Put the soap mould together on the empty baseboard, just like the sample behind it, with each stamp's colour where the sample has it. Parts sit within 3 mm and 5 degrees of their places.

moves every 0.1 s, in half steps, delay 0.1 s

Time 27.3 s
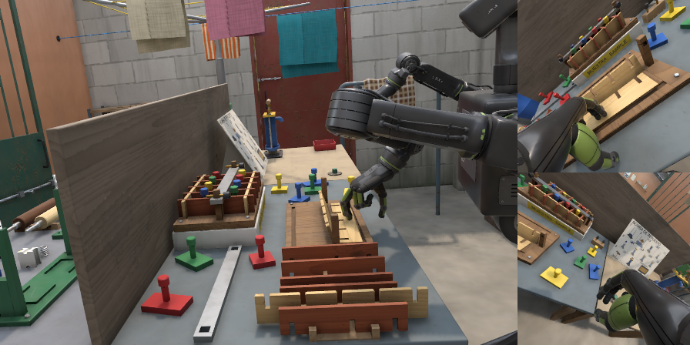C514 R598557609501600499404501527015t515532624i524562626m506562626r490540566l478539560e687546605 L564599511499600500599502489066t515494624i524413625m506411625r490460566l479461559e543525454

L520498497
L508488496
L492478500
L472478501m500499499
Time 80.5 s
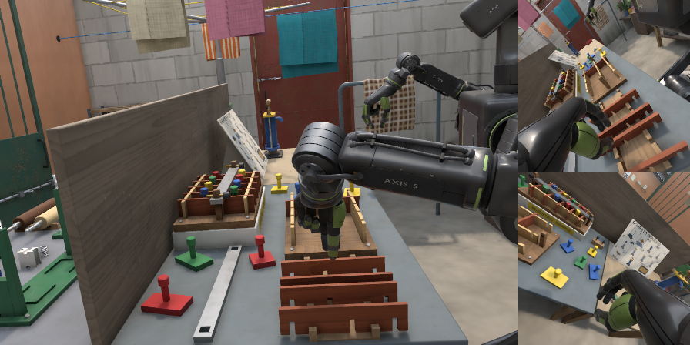C514 R599556609501600499404501527015t515532624i524562626m506562626r490540566l478539560e687545604 L523578410500600506492506401015t515469624i524438626m506438625r490460566l478461559e585542358

L494556440
L497552470
L498536490
L498516498
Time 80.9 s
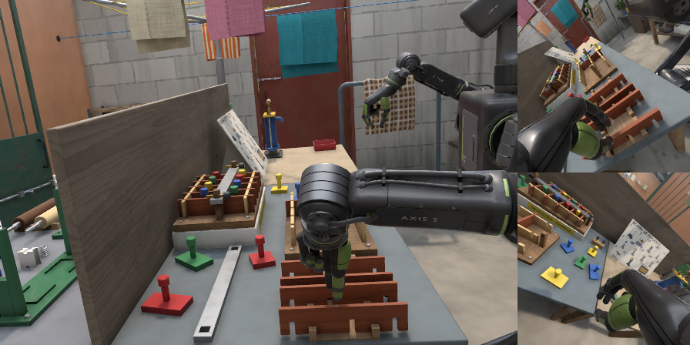C514 R599556609501600499404501527015t515532624i524562626m506562626r490540566l478539560e687545604 L522588401501600506491506401015t515469624i524438626m506438625r490460566l478461559e587544357

hold
hold
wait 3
L498498504
hold
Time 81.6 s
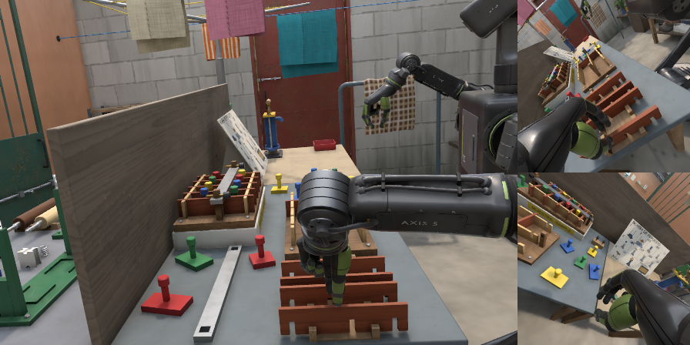C514 R599556609501600499404501527015t515532624i524562626m506562626r490540566l478539560e687545604 L522589401501600505492505400015t515469624i524438626m506438625r490460566l478461559e587544357

hold
L500500500
hold
L498508500
L496524500502502502500
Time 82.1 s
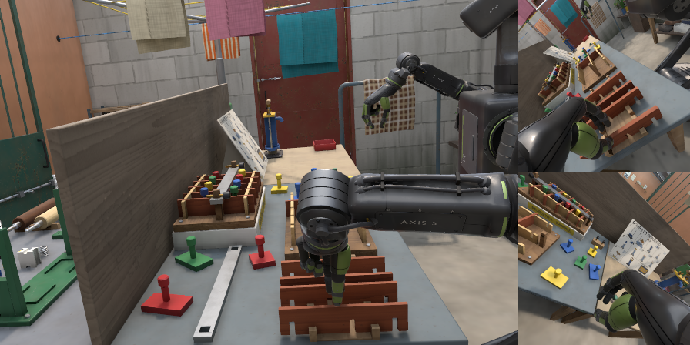C514 R599556609501600499404501527015t515532624i524562626m506562626r490540566l478539560e687545604 L522590402500600506491506401015t515469624i524438626m506438625r490460566l478461559e587544357

L496534502
L496534502
L498524500
hold
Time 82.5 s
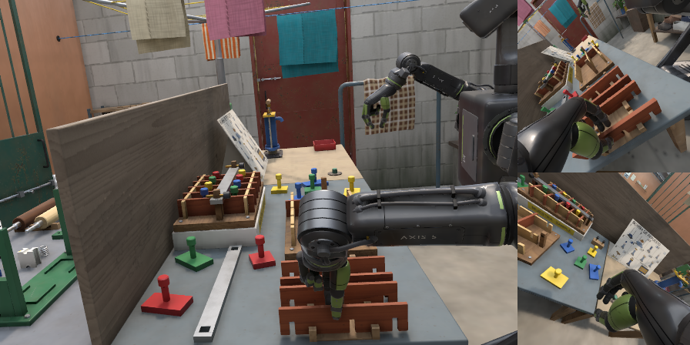C514 R598556609501600499404501527015t515532624i524562626m506562626r490540566l478539560e687545604 L521596402500600506491506401015t515469624i524438626m506438625r490460566l478461559e587545357

hold
hold
Lt500495500i500506500m500505500
hold
Lt500495500i500506500m500505500
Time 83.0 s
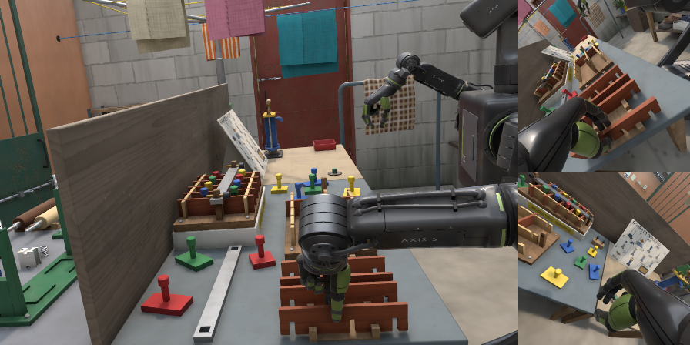C514 R599556609501600499404501527015t515532624i524562626m506562626r490540566l478539560e687545604 L521596402500600506491506401008t515465625i524442626m506442625r490460566l478461559e587545357

L500500500t500495500i500507500m500505500
Lt500500499i500502500m500505500
Lt500497499i499503499m500501499
Lt501492497i499504498m499502498r500500499l501500499
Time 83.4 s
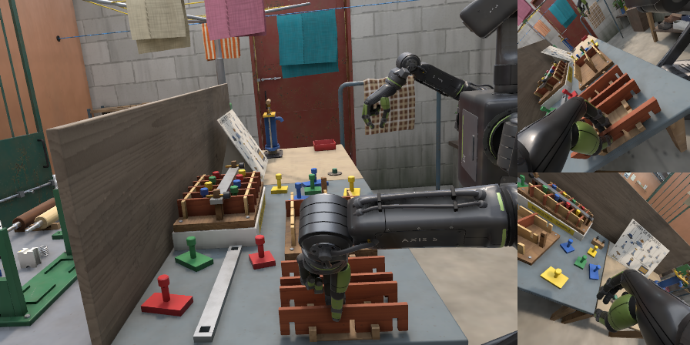C514 R599556609501600499404501527015t515532624i524562626m506562626r490540566l478539560e687545604 L522596402500600506491506401005t515465625i524445626m507445625r490460566l478461559e587545357

Lt502486496i499505498m499503498r500500497l501500497
Lt502486496i499506498m500504498
Li498507497m500505498r500500497
L498486502t501488496r500500497l501499498
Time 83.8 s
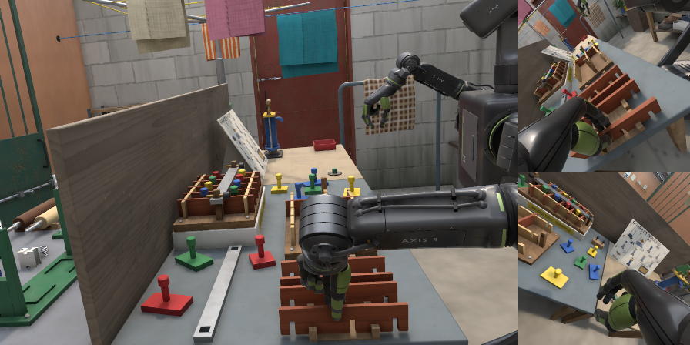C514 R599556609501600499404501527015t515532624i524562626m506562626r490540566l478539560e687545604 L522596402500600506491506401003t515463624i524445626m507444625r490460563l479461557e587545357

L498464502l501499498
L498436504r500500497l500499498
L500410506
L501398522r500499497l500500498
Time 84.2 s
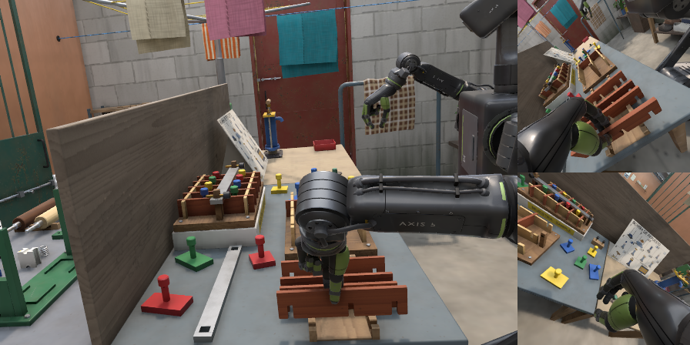C514 R598556609501600499404501527015t515532624i524562626m506562626r490540566l478539560e687545604 L521584402499600506491506401003t515463624i524445626m506444625r490460560l479460554e587544357

L502398546
L505418576r500499498l500499498e473478515
L508448600e471478515
L510476616e463478521
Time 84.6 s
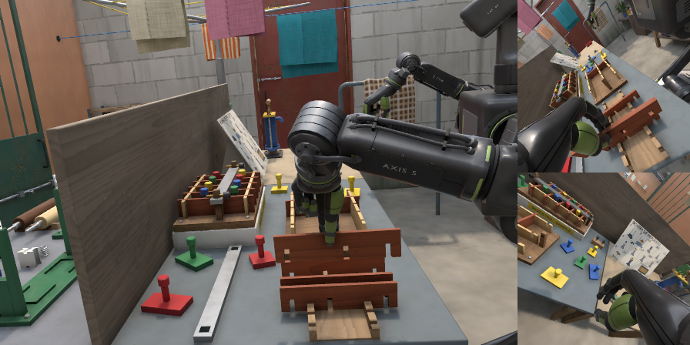C514 R598556609501600499404501527015t515532624i524562626m506562626r490540566l478539560e687545604 L523566417499600506491506401003t515463624i524445626m506444625r490459557l478459552e581539360

L510492620r500499499l500499499e461482523
L512498622e457478528
L512500621
L512500621r500499499
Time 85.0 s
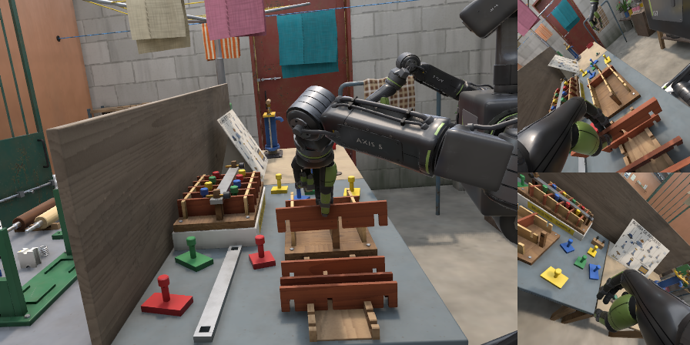C514 R598556609501600499404501527015t515532624i524562626m506562626r490540566l478539560e687546604 L526565444500600505491505401003t515463624i524445626m506444625r490458556l478458551e572535366

L510500622
L510502620
L510504620e442472566
L510516612e448476566
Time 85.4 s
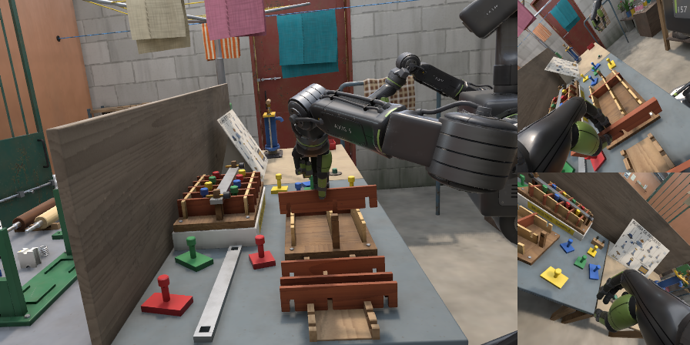C514 R598556609501600499404501527015t515532624i524562626m506562626r490540566l478539560e687545604 L528566470500600505490505401003t515463624i524445626m506444625r490457556l478458551e559529379

L508534598e454488562
L505546570
L503548534
L502536510
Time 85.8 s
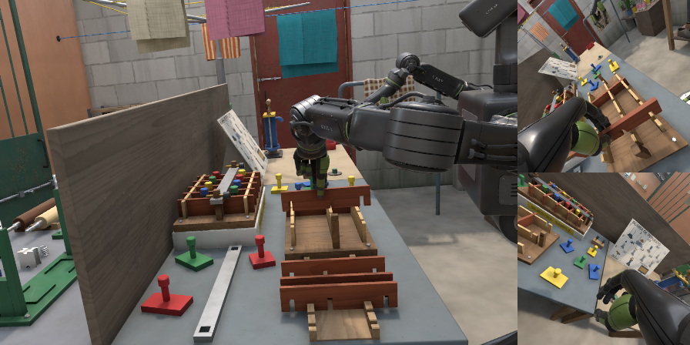C514 R598557610501600499404501527015t515532624i524562626m506562626r490540566l478539560e687545604 L530575486500600506491506401003t515463624i524445626m506444625r490457556l478458551e551529389

L500516500
hold
hold
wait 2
L500500496
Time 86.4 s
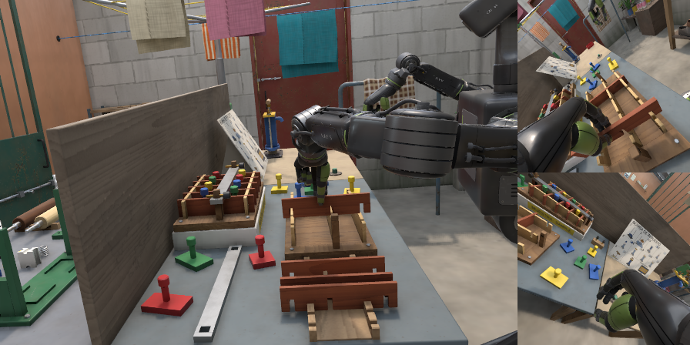C514 R598557609501600499404501527015t515532624i524562626m506562626r490540566l478539560e687545604 L530576486500600506491506401003t515463624i524445626m506444625r490457556l478458551e551530389

hold
hold
hold
L502510498498496502500
L504522498498494504500
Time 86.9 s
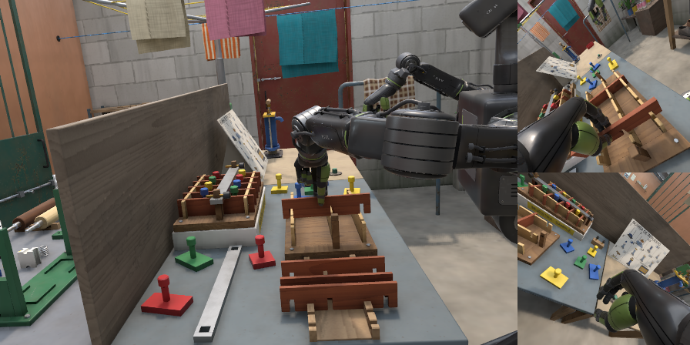C514 R598557609501600499404501527015t515532624i524562626m506562626r490540566l478539560e687545604 L530577486500600506491506401003t515463624i524445626m506444625r490457556l478458551e551530389

L502522498
L500520498
L500522498
L500526498m499506497
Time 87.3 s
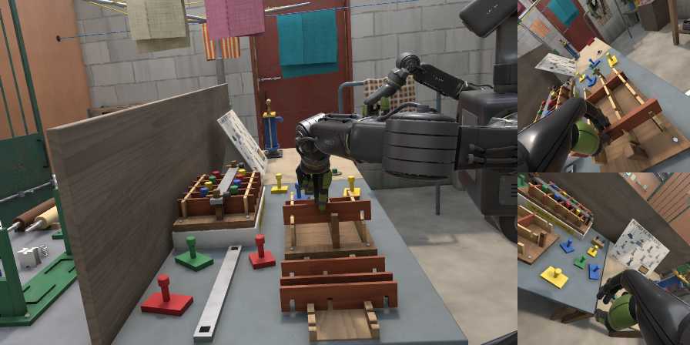C514 R598557609501600499404501527015t515532624i524562626m506562626r490540566l478539560e687545604 L531582486498600505493505400003t515463624i524445626m506444625r490457556l478458551e551532389

L500522498
L500516498
L500510498
L498506496
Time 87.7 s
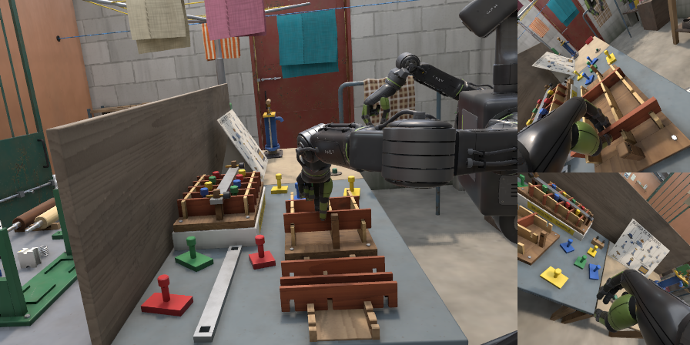C514 R598557609501600499404501527015t515532624i524562626m506562626r490540566l478539560e687545604 L531587486498600505493505400003t515463624i524445626m506444625r490457556l478458551e550533389

L500502496
L502502498500498500500
Le500492504
L500502500
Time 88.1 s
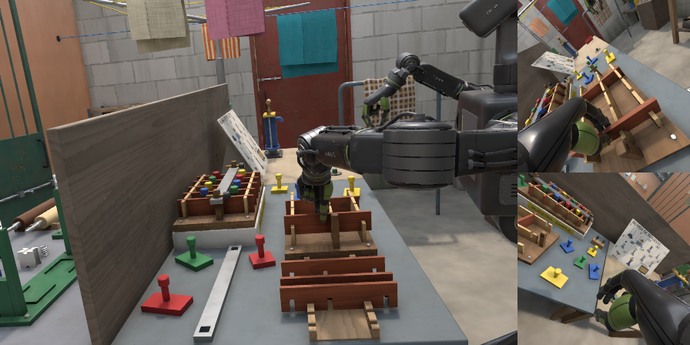C514 R598557609501600499404501527015t515532624i524562626m506562626r490540566l478539560e687545604 L531588486498600505494505400003t515463624i524445626m506444625r490457556l478458551e551533389

L498502500
L498502500
L498504498
L500508498
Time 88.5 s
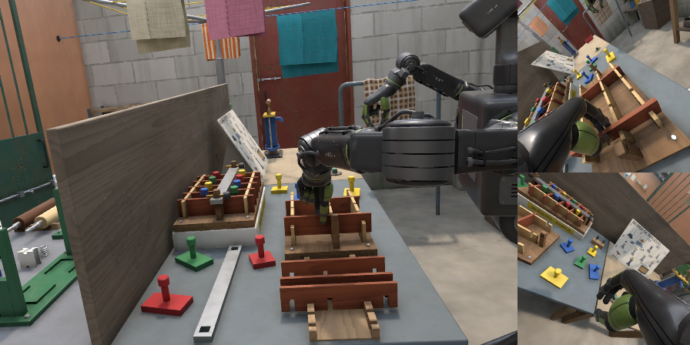C514 R598557609501600499404501527015t515532624i524562626m506562626r490540566l478539560e687545604 L531589486498600505494505400003t514463624i524445626m506444625r490457556l478458551e550533389

L500512498
L500514498
L500514498
L500512498
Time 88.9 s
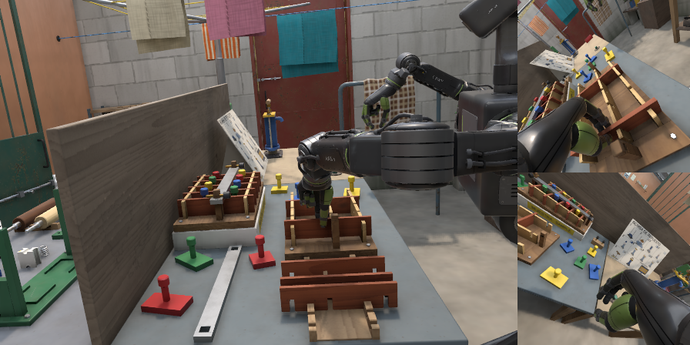C514 R598557609501600499404501527015t515532624i524562626m506562626r490540566l478539560e687545604 L531591486498600505494505400003t514463624i524445626m506444625r490457556l478458551e550535389

L500508498
L500504498
hold
hold
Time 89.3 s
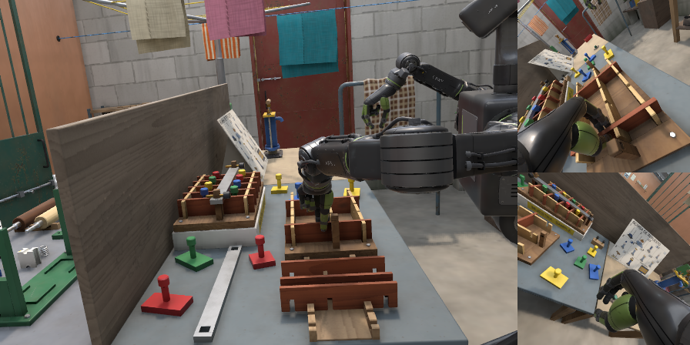C514 R598557609501600499404501527015t515532624i524562626m506562626r490540566l478539560e687545604 L531593486498600505494505400004t514464625i524445626m506444625r490457556l478458551e550535389

Lt501494499i500503499m500503499
Lt501500500i500501500m500501500
Lt500502500i500498500m500498500
Lt500504500i500496500m500496500
Lt500504500i500495500m500495500
hold
Li500496500r500500503l501502503
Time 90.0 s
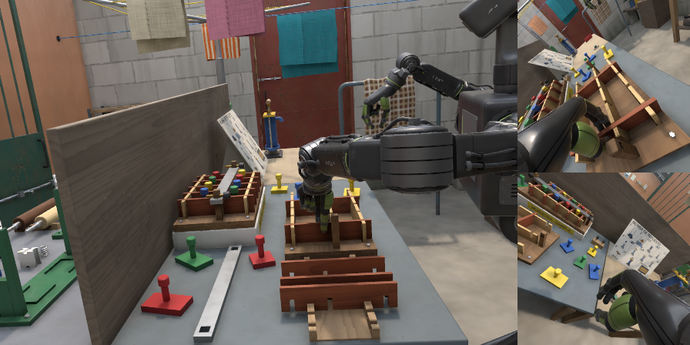C514 R598557609501600499404501527015t515532624i524562626m506562626r490540566l478539560e687545604 L531593486498600505494505400013t514468625i524440626m506439626r490457556l478458551e550535389

Li500498500r500501503l500501503
Lt501500500r500502507l500501504
Lr500501504l500501502
Ll501503504
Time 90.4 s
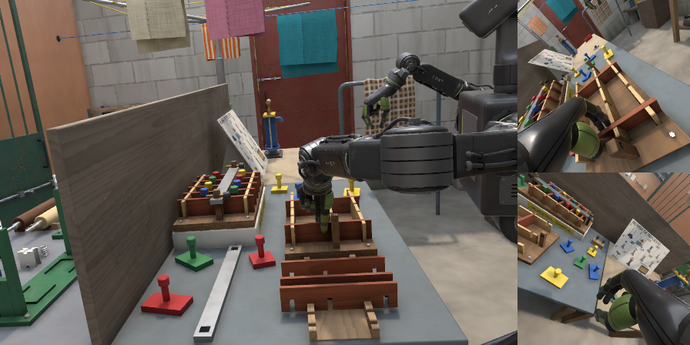C514 R598557609501600499404501527015t515532624i524562626m506562626r490540566l478539560e687545604 L531593486498600505494505400015t515468625i524438626m506439626r490459562l478460555e550535389

Lr500500502l501502503
Lm501499500
Lr500500502l500500502
L500488498r500500502
L500468498l500499501
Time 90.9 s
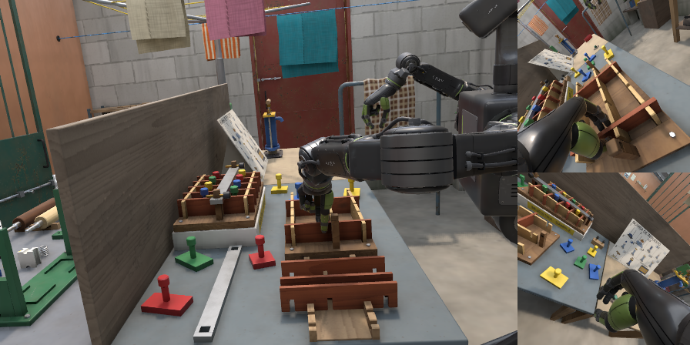C514 R598557609501600499404501527015t515532624i524562626m506562626r490540566l478539560e687545604 L531593486498600505494505400015t515468625i524438626m507438626r490459564l479462559e550535389

L498442490r500500502
L497420478498500500500e514468489
L494420452e527470471
L491444420496502500500
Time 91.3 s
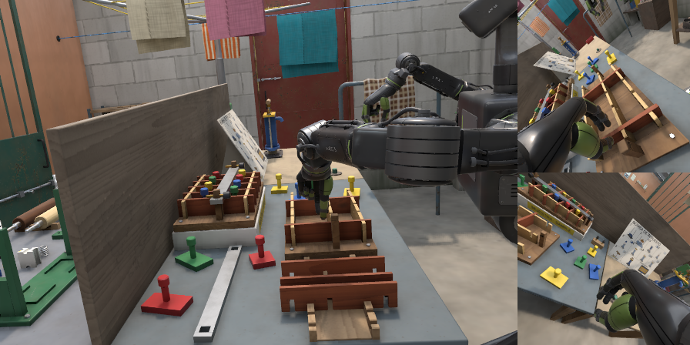C514 R598557609501600499404501527015t515532624i524562626m506562626r490540566l478539560e687545604 L530579483498600504494504400016t515468625i524438626m507438626r490459566l479461559e554529385

L488470395494502498500
L486488387494502498500
L486498385494502498500
L486500383494502498500e552516452
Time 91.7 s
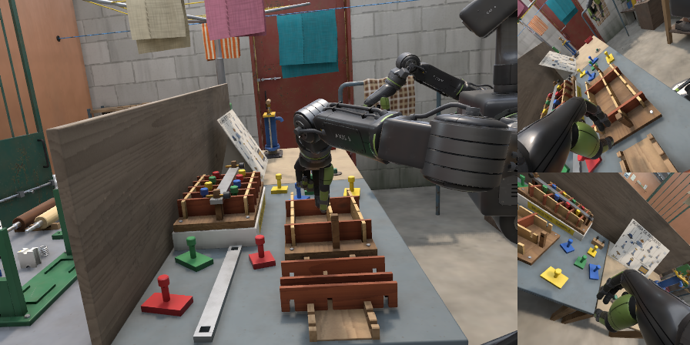C514 R598556609501600499404501527015t515532624i524562626m506562626r490540566l478539560e687545604 L528573461498600501493501400016t515468625i524438626m507438626r490459566l479461559e565533372

L486502385494502498500
L486508387492502500500
L488526401492502500500
L491552426
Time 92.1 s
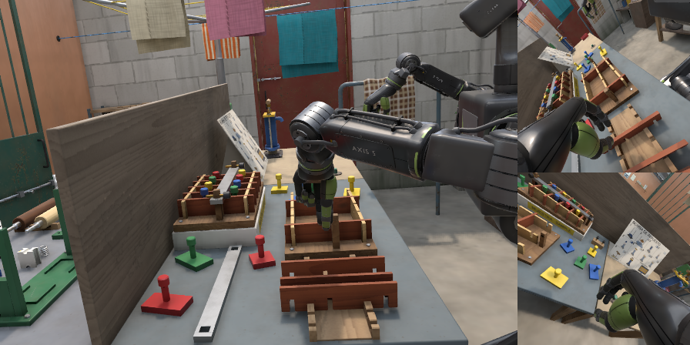C514 R599556609501600499404501527015t515532624i524562626m506562626r490540566l478539560e687545604 L525575436498600497492497400016t515468625i524438626m507438626r490459566l479461559e575538364

L494564454496502498500
L497554480
L498534494
L500514500
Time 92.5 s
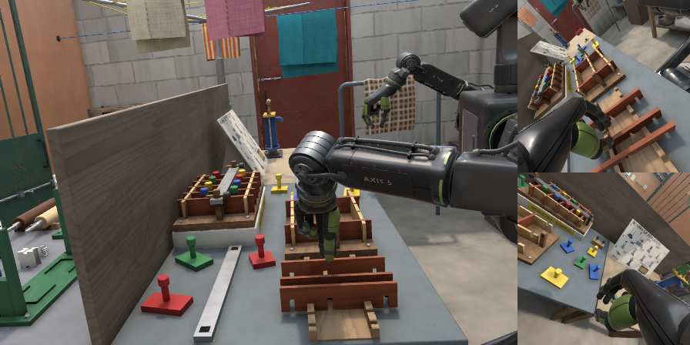C514 R598556609501600499404501527015t515532624i524562626m506562626r490540566l478539560e687545604 L524586427499600495490495401016t515468625i524438626m507438626r490459566l479461559e578541362

L500504500
hold
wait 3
L498498502
hold
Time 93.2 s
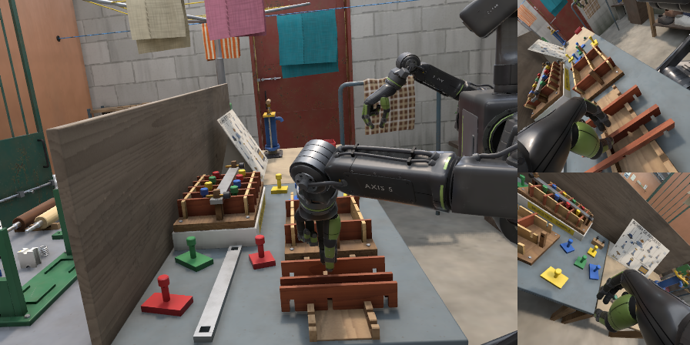C514 R598556609501600499404501527015t515532624i524562626m506562626r490540566l478539560e687545604 L524588427499600495491495401016t515468625i524438626m507438626r490459566l479461559e578541362

hold
hold
L500516502502498500500
L500532502
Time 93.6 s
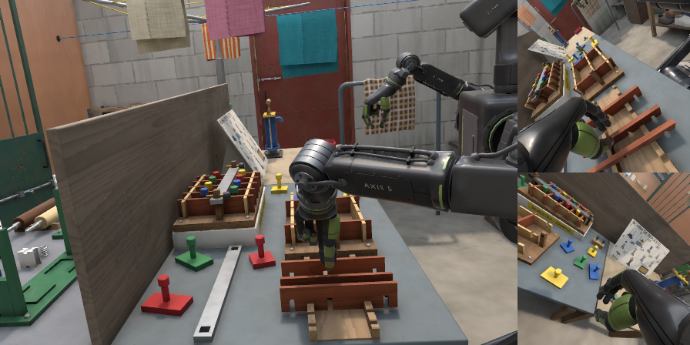C514 R599556609501600499404501527015t515532624i524562626m506562626r490540566l478539560e687545604 L524589428499600495491495401016t515468625i524438626m507438626r490459566l479461559e578541362

L500536500
L500530500
L500518500
hold
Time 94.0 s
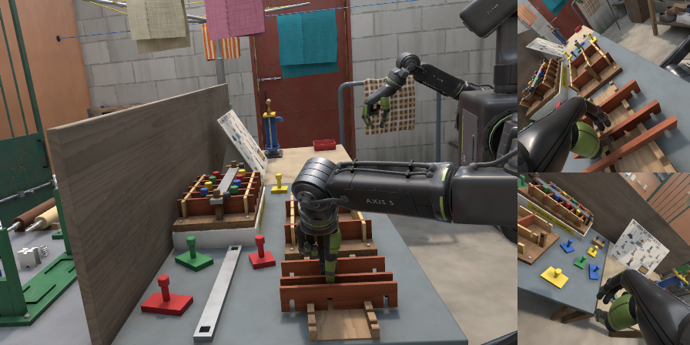C514 R598556609501600499404501527015t515532624i524562626m506562626r490540566l478539560e687545604 L524595428499600496491495400016t515468625i524438626m507438626r490459566l479461559e578542362

hold
hold
Lt500494500i500507500m500506500
hold
Lt500494500i500507500m500506500
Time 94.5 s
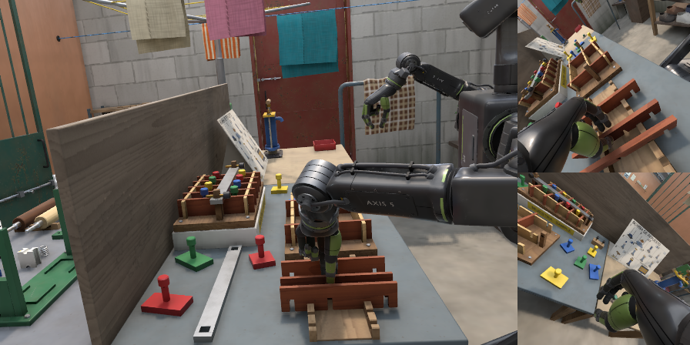C514 R598556609501600499404501527015t515532624i524562626m506562626r490540566l478539560e687545604 L524595428499600496491495400007t515465625i524443626m507442626r490459566l479461559e578542362

Lt500494499i500507499m500506499
Lt500499499i500502499m500504499
Lt500494498i499504498m499502498r500500499
Lt501488496i498505498m499503498r500500497l500500498
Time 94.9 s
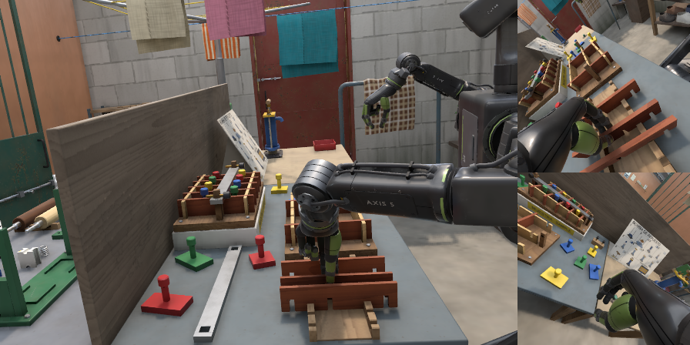C514 R598556609501600499404501527015t515532624i524562626m506562626r490540566l478539560e687545604 L524595428499600496491495400005t515465625i524445626m507445626r490459566l479461559e578542362

Lt501485495i498507498m499504498l501500497
Lr500500497
Lm500505497r500500497l501499498
L500486500l501500498
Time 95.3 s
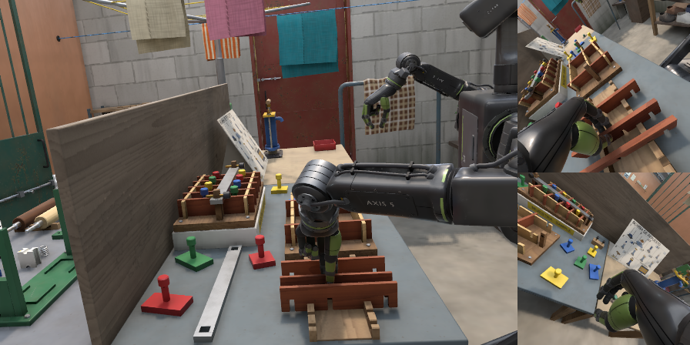C514 R598556609501600499404501527015t515532624i524562626m506562626r490540566l478539560e687545604 L524595428499600496491496400003t515463624i524445626m506444625r490459562l479460556e578542362

L500462500t502488496r500500497l500500498
L498432502e500482502
L500406508m499505498r499500497l500500498e496476504
L501394526e484474511
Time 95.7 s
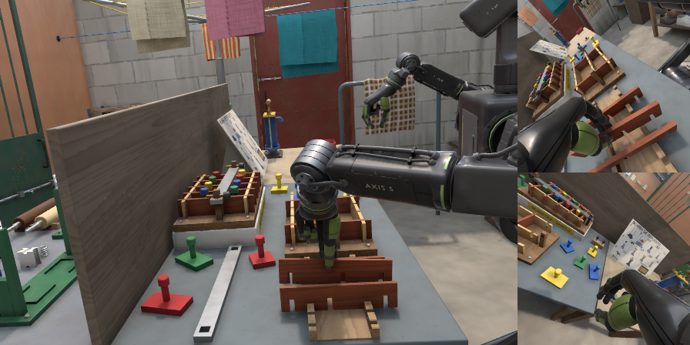C514 R598556609501600499404501527015t515532624i524562626m506562626r490540566l478539560e687545604 L524582429499600496491496400003t515463624i524445626m507444625r490459560l479460554e577539362

L504398554i498507497r500499497l500499498e469464523
L507420584500500500500e455464534
L508454608e448462544
L510480620r499499499l500499499
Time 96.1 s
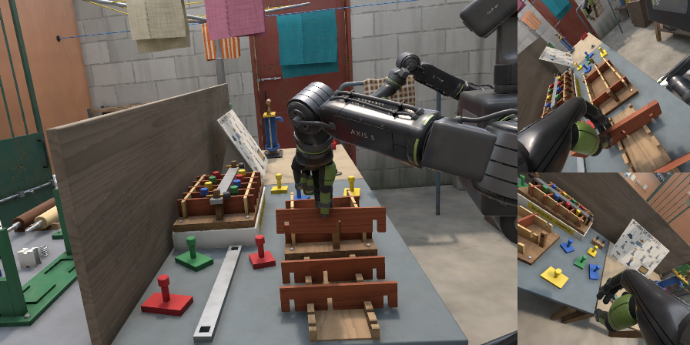C514 R599556609501600499404501527015t515532624i524562626m506562626r490540566l478539560e687545604 L526565445499600496491495400003t515463624i524445626m506444625r490459557l479459552e568532369

L511492624
L513498627
L511500626e443468578
L511500626e447466586
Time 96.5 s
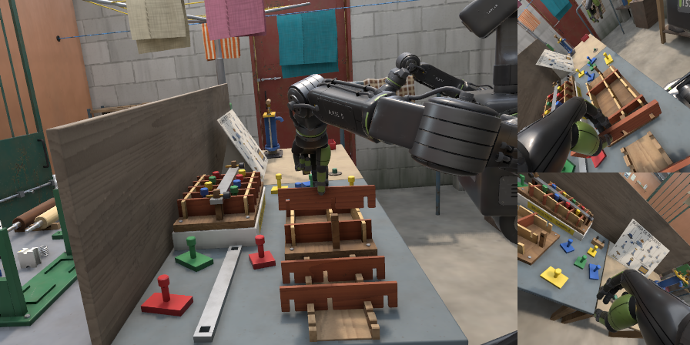C514 R598556609501600499404501527015t515532624i524562626m506562626r490540566l478539560e687545604 L529564477499600495491495401003t515463624i524445626m506444625r490458556l478459551e555525385

L511500624e450470596
L511502624e456474600
L512502622e464478605
L510514614e470488603
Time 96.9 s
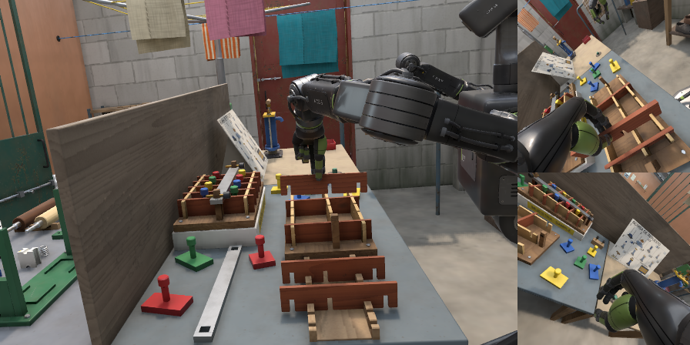C514 R598557609501600499404501527015t515532624i524562626m506562626r490540566l478539560e687545604 L532564501500600495491495401003t515463624i524445626m506444625r490458556l478459551e546518407

L508532602e477500593
L505544574
L503548538
L500536512
